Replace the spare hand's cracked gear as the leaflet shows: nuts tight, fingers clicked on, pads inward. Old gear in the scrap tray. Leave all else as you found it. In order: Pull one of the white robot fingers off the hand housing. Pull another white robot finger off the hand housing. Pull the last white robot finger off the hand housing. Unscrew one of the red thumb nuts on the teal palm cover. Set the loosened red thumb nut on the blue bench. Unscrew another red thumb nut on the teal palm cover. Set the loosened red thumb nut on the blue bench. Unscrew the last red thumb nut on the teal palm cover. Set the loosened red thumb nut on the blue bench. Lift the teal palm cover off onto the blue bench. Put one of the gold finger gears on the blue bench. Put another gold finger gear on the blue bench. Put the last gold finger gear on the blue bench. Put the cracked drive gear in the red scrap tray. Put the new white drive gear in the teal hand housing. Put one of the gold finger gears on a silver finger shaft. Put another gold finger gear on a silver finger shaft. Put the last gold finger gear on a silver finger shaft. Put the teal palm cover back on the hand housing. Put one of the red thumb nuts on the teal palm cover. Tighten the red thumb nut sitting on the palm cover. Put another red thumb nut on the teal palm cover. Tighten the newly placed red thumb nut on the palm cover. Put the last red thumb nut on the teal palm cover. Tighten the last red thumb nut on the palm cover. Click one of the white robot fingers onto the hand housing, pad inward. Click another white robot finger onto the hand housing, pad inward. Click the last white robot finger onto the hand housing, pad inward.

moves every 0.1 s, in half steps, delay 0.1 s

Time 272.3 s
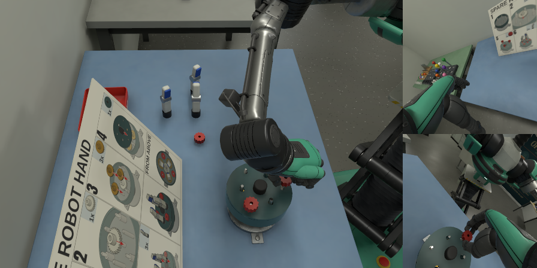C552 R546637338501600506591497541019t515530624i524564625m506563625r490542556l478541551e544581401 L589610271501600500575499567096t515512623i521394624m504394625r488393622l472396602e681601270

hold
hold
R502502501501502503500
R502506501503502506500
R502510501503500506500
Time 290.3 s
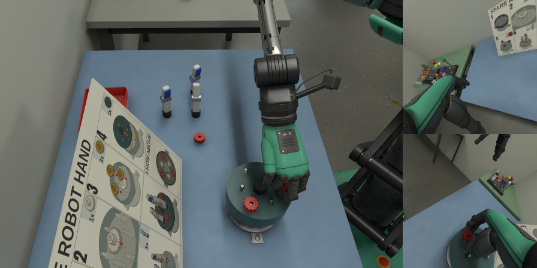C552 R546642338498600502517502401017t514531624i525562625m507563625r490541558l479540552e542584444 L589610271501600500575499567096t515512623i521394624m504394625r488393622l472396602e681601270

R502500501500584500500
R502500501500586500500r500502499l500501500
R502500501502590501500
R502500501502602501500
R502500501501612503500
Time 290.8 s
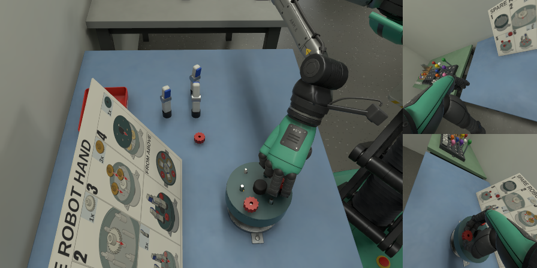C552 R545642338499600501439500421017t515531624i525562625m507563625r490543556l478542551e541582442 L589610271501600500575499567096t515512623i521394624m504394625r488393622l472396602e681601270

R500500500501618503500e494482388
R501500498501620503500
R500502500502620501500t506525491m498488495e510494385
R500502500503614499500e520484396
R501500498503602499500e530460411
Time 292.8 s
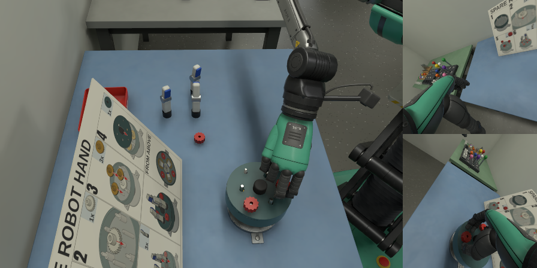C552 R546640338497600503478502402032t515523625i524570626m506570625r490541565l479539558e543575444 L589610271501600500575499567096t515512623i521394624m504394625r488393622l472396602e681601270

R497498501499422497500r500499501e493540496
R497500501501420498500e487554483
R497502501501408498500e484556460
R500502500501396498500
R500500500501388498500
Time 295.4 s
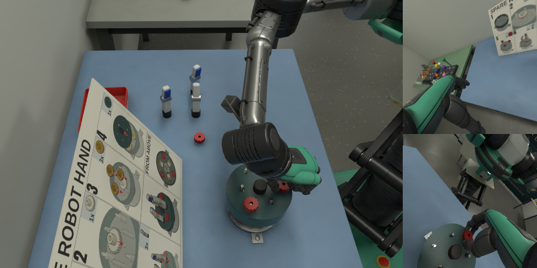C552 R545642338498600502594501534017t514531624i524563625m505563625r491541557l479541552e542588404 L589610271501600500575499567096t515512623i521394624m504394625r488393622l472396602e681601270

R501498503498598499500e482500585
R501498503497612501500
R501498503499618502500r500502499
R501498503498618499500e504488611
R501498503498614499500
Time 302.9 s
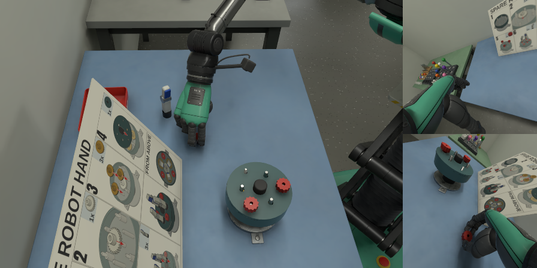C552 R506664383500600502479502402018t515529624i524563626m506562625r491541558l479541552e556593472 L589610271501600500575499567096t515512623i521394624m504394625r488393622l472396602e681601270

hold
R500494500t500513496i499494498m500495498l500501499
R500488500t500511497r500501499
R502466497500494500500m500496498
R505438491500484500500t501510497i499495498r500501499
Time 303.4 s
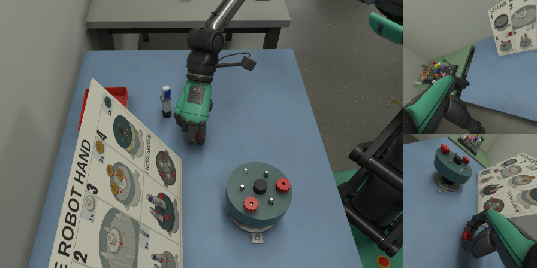C552 R506662383500600502479502402018t514530624i524563626m506563625r490542556l478542551e556593473 L589610271501600500575499567096t515512623i521394624m504394625r488393622l472396602e681601270

R512424484500470500500
R519428472498452499500t501509498
R525440461499434497500m500496499
R528450452501420498500
R532462447501412498500i499495499e451468413
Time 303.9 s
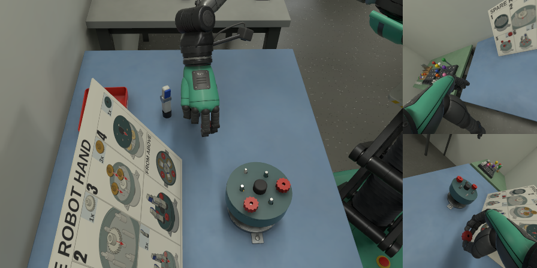C552 R510644376500600502522502402019t514529624i524563625m506563625r490543556l478542551e552589468 L589610271501600500575499567096t515512623i521394624m504394625r488393622l472396602e681601270

R534472446502408497500e455470399
R533478448502408497500e462476392
R534484446501408498500e469484384
R534488446501408498500e480488381
R534488446503410499500e489488377
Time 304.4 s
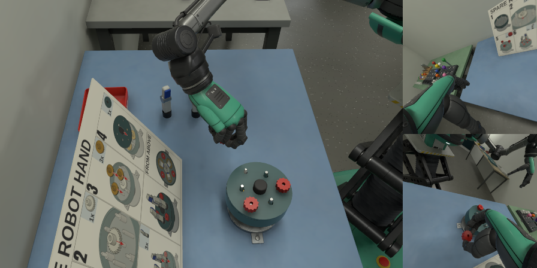C552 R518638363501600504584502446019t514529624i524563625m506563625r490543556l478542551e541583441 L589610271501600500575499567096t515512623i521394624m504394625r488393622l472396602e681601270

R534490446503410499500e500494379
R533492448503410499500e509500382
R530498453502420501500e515498400
R523504465502438501500e517498424
R515506479502462501500
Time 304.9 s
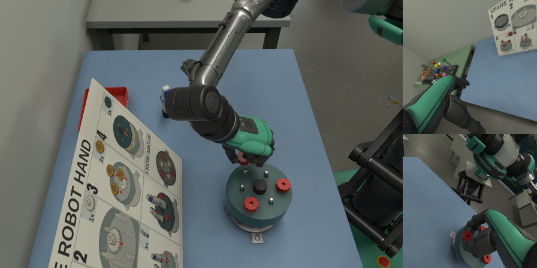C552 R527636348498600506595500530019t514529624i524563625m506563625r490543556l478542551e541581410 L589610271501600500575499567096t515512623i521394624m504394625r488393622l472396602e680601270

R507502492500484500500
R502502501500496500500
hold
R500500500
R500502500498500499500
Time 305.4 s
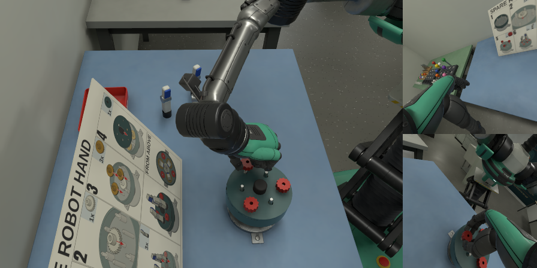C552 R528636347498600506591499542019t514529624i524563625m506563625r490543556l478542551e543581404 L589610271501600500575499567096t515512623i521394624m504394625r488393622l472396602e681601270

R500504500495500497500
R499508502495500497500
R499512502497500498500
R502516501
R502516501
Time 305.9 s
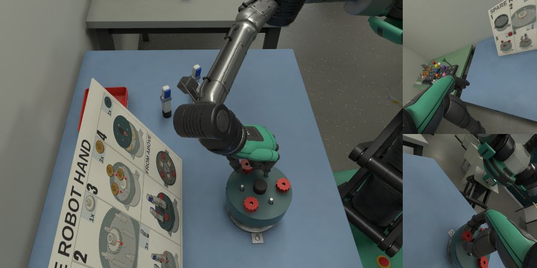C552 R528639347500600503591499542019t514529624i524563625m506563625r490543556l478542551e542583405 L589610271501600500575499567096t515512623i521394624m504394625r488393622l472396602e681601270

R500512500
hold
hold
R500500500500536500500t501511497i498493498m500495498
R500502500500574500500t502519494i498490497m500491496r500500501e487500557
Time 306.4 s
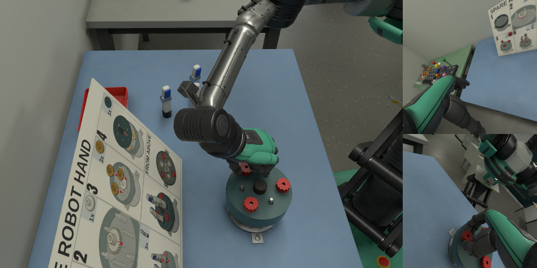C552 R529641347500600503592499539019t514529624i524563625m506563625r490543556l478542551e542584405 L589610271501600500575499567096t515512623i521394624m504394625r488393622l472396602e681601270

R499500502498598499500t503525491i497486495m500488495
R499500502498610499500e488496607
R499500502498618499500r500501499
R500500500500620500500e508488621
R499500502499616502500
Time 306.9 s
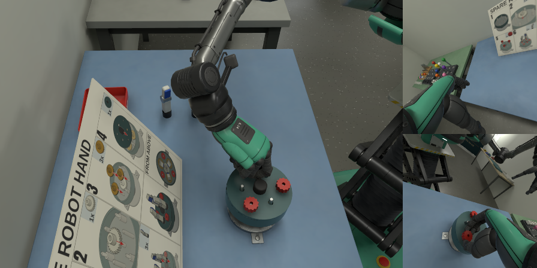C552 R529642347500600502590501455017t514530624i524563625m506562625r490543557l478542551e539583428 L589610271501600500575499567096t515512623i521394624m504394625r488393622l472396602e681601270

R501500503497612501500
R502500501497600501500e521490575
R500500500497588501500
R500500500498580499500
R502500501500576500500
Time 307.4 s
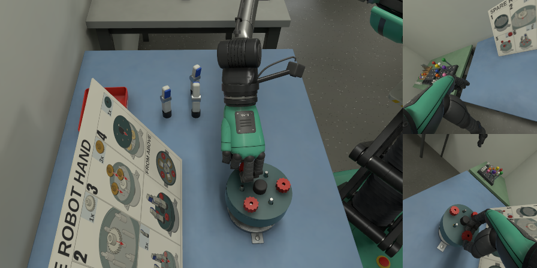C552 R528642347499600501505501400017t514530624i524563625m506562625r490543556l478542551e544580451 L589610271501600500575499566096t515512623i521394624m504394625r488393622l472396602e681600270

R502500501500576500500e504500509
R500500500500578500500
R499502502502584501500
R500500500502590501500
R500502500502598501500e485470431
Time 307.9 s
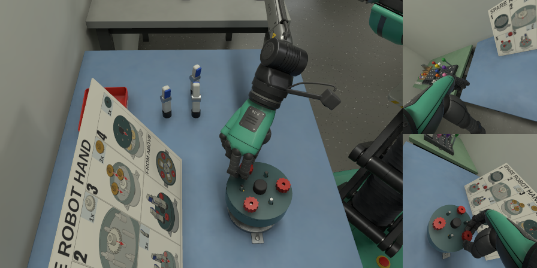C552 R528641347498600500442499418017t514530624i524563625m506562625r490543556l478542551e545578452 L589610271501600500575499567096t515512623i521394624m504394625r488393622l472396602e681601270

R500502500502610501500
R500500500502618501500e488466386
R500500500502620501500
R500500500503614502500
R500500500503602499500e505504401
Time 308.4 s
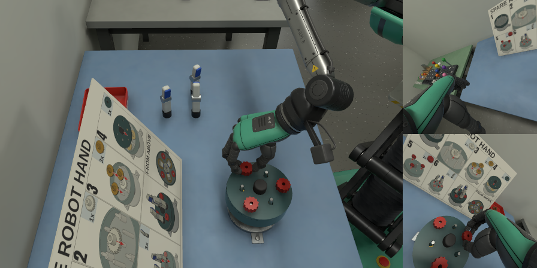C552 R528641347496600500401496516017t514530624i524563625m506562625r490543556l478542551e542571428 L589610271501600500575499567096t515512623i521394624m504394625r488393622l472396602e681601270

R500500500503578499500t502515496i499492498m500493498
R500500500503540499500t500503500i500499500m500499500
R500498500501498498500t500499500i500501500m500501500
R500494500499456497500t501499500i500502500m500501500e499490534
R499490502499424497500t501499499i500502499m500502499
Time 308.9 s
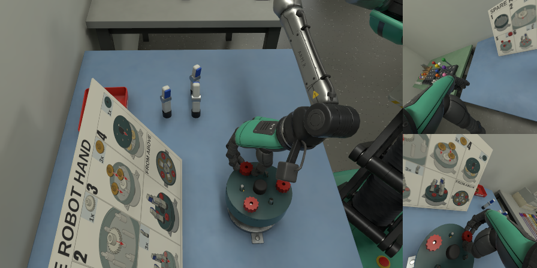C552 R528640346496600501414496551021t514528625i524564626m506564626r490543556l478542551e542572414 L589610271501600500575499566096t515512623i521394624m504394625r488393622l472396602e680601270

R501486503501400498500t500498500i500503500m500502500e497496591
R501490503501386498500t500496499i500505500m500506499r500498502l500499502e501506612
R502494501500382500500t500496500m500505500r500497504l501498503e507518613
R502498501498384499500t500498500r500498507l501498506
R501498503498392499500l500499504
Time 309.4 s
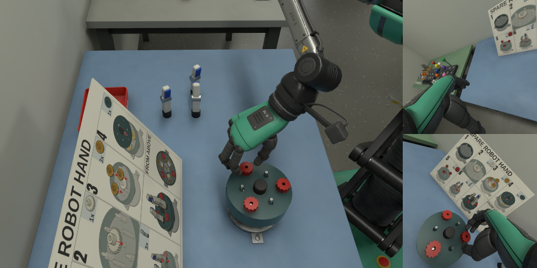C552 R528639347498600502410499457031t514523624i524569625m506570625r490541559l478540553e543573438 L589610271501600500575499567096t515512623i521394624m504394625r488393622l472396602e681601270

R498500503498400499500r500499503
R497498501498408499500r500500502l500500502e512518542
R498498499498414499500t501500500r500500502
R498498499498418499500r500500502
R497500501499416497500r500500502l501500501e492526490 Le500502500
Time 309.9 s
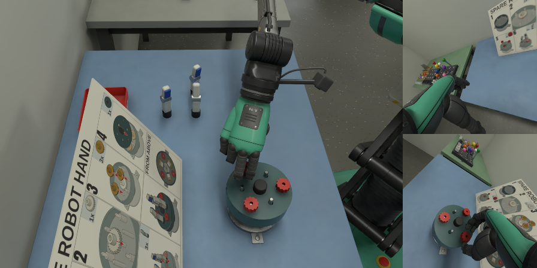C552 R528639347498600503476502403031t515523624i524569625m506570625r490540565l478539558e545579453 L589610271501600500575499567096t515512623i521394624m504394625r488393622l472396602e681601270

R497500501499414497500e486536476
R499500502499408497500l500500501e482536459
R500500500499396497500
R501498498499384497500
R502500497501380498500
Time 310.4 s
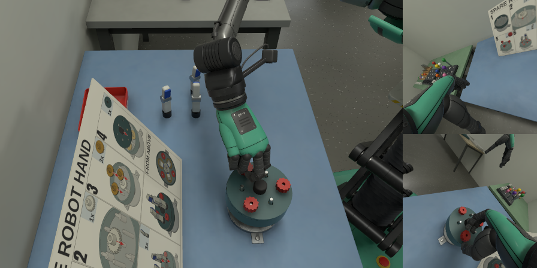C552 R528639347498600502561503421031t515523624i524570625m506570625r490540566l478539559e542587444 L589609271501600500575499567096t515512623i521394624m504394625r488393622l472396602e681601270

R500502496501380498500e490506380
R501506498501382498500e500494379
R501508498503386499500t500504500i500496500m500496500
R501506498502398501500t500505500m500495500e515492407
R503508499502424501500i500496500m500495500
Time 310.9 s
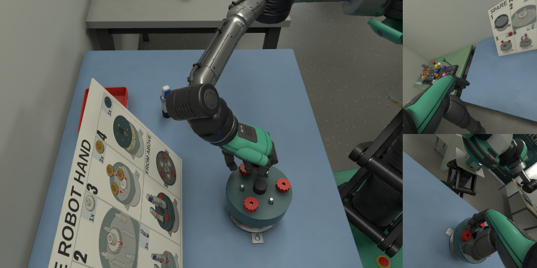C552 R528640347499600501599501517028t515525624i524568625m506568625r490540566l478539559e540588415 L589610271501600500575499567096t515512623i521394624m504394625r488393622l472396602e680601270

R502502501502460501500t500504500i500496500m500495500
Rt500504500i499500500m500500501
Rt500503500i500499500m500499500
Rt501512496i499495498m500495497r500500498l501500499
Rt502520493i499489497m499489495r500500497l501500497
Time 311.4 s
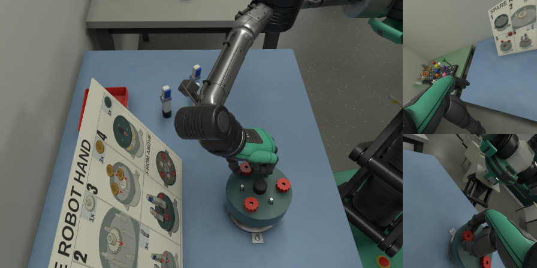C552 R528641347499600502591500542021t515529625i524565625m506565626r490540566l478539559e541587407 L589610271501600500575499567096t515512623i521394624m504394625r488393622l472396602e681601270

Rt503524491i498488496m499488494
Ri498488496m499487495r500500497l501500497
Rr500500497
Rr500500497l500500498
Rr500500497l500500498
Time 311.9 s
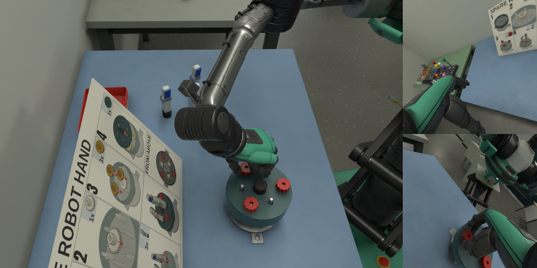C552 R528641347499600502591500542018t515531624i523563625m505563625r490540561l479539555e541587407 L589610271501600500575499567096t515512623i521394624m504394625r488393622l472396602e681601270

hold
R502500501500502500500r500501497l500501498
R502500501500528500500
R502500501500564500500
R501500503500592500500t501524491m500489495r499501498l500501499e486500578
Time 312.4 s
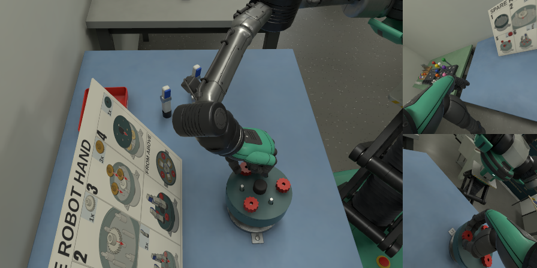C552 R528641347499600502596501528017t516531624i523563625m505563625r490541558l479540552e541588409 L589610271501600500575499567096t515512623i521394624m504394625r488393622l472396602e681601270

R501500503500608500500
R501500503500616500500
R501500503498620499500r500502499l500501499e507496622
R501500503497618501500
R501500503497616501500
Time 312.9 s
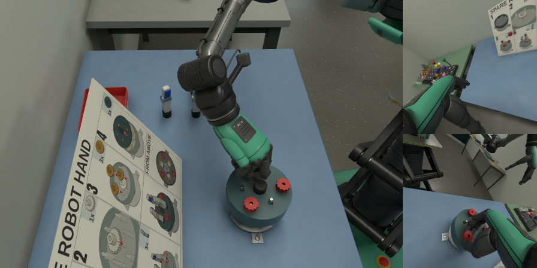C552 R529642347499600503573503432017t515531624i523563625m505563625r490542556l478542551e539588434 L589610271501600500575499567096t515512623i521394624m504394625r488393622l472396602e680601270

R502500501498606499500e522490580
R500500500498594499500
R502500501499586502500
R502500501499584502500
R502500501499584502500
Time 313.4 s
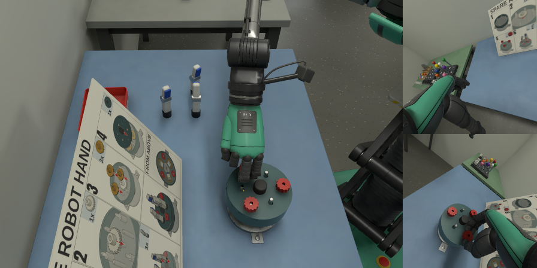C552 R529642347499600503490502401017t515531624i523563625m505563625r490543556l478542551e544585453 L589610271501600500575499567096t515512623i521394624m504394625r488393622l472396602e680601270

R502500501500586500500
R500500500500592500500
R500500500502598501500
R500500500502604501500e480478423
R500500500502612501500
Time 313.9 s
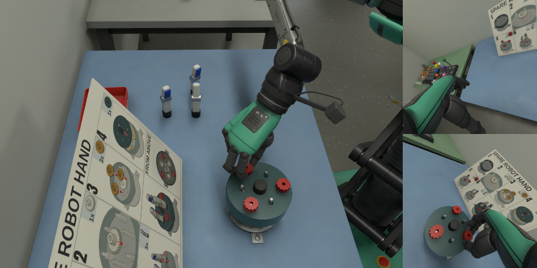C552 R528641347499600501424500435017t515531624i524564625m505564625r490543556l478542551e543583449 L589610271501600500575499567096t515512623i521394624m504394625r488393622l472396602e680601270

R500500500503618502500e484478389
R500500500503620502500
R499500502503610502500
R499500502503594499500t501521493i499489497m500489496e507490414
R500500500503562499500t500510498i499495499m500495499e510474443
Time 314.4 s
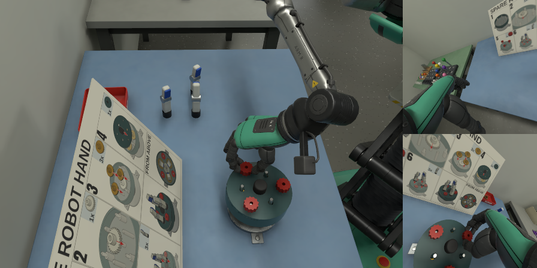C552 R528641346498600500409498542017t515531624i524564625m505563625r490543556l478542551e540580422 L589610271501600500575499567096t515512623i521394624m504394625r488393622l472396602e681601270

Rt499500500i500501500m500501500
R501496503500480500500t500499500e504478509
R501494503500442500500t500499500i500502500m500502500
R501490503500412500500t500499500i500502500m500502500
R501488503500392500500t500497499i500504500m500504500
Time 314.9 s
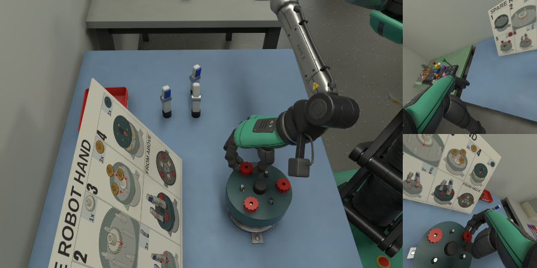C552 R528640346498600501406498533022t515528624i524565625m505565625r490543556l478542551e541574419 L589610271501600500575499566096t515512623i521394624m504394625r488393622l472396602e681601270

R499490502498382499500
R500496500498380499500t500497500r500499502l500499501e511522616
R502498501497386501500r500496503l501497503
R502496501497394501500m501501500r500499505l501498506
R499498502497400501500t501499500r500499504l501498505
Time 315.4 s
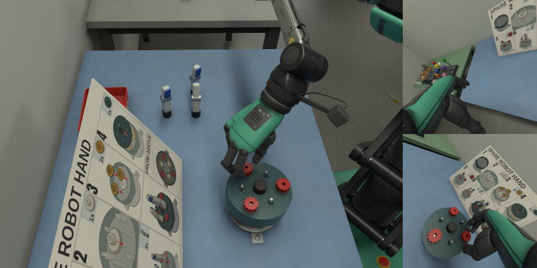C552 R529639347499600502425501434029t514525624i524569625m505569625r490540558l478540553e543579446 L589610271501600500575499567096t515512623i521394624m504394625r488393622l472396602e681600270

R497498501497408501500i500501500r500501505l500500502
R497498501498414499500l500500502
R496496500498416499500r500500503l500500502e497504498
R496498500498414499500r500500502l501499502
R497498498498414499500l500500502e486526469
